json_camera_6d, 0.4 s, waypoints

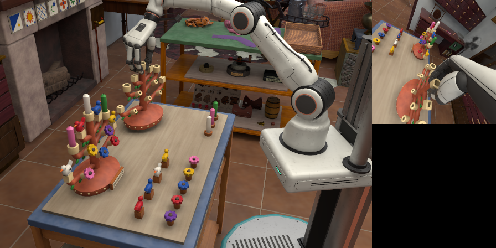R -182 -235 1534, -4 84 54, -63 40 -67, 17, tips 22 47 176, 34 85 177, 8 87 178, -14 61 79, -31 60 72. Base. Camera 879, 3 -85 -52
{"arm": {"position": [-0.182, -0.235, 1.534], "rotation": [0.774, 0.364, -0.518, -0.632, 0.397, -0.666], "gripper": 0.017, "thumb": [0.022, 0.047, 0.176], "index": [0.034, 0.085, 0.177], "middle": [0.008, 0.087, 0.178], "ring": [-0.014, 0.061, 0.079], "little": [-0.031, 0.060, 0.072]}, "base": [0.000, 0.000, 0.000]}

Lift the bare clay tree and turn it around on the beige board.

{"arm": {"position": [-0.181, -0.222, 1.541], "rotation": [0.778, 0.354, -0.519, -0.627, 0.396, -0.671], "gripper": 0.002, "thumb": [0.025, 0.076, 0.165], "index": [0.031, 0.071, 0.173], "middle": [0.008, 0.072, 0.171], "ring": [-0.014, 0.062, 0.079], "little": [-0.031, 0.060, 0.072]}, "base": [0.000, 0.000, 0.000]}
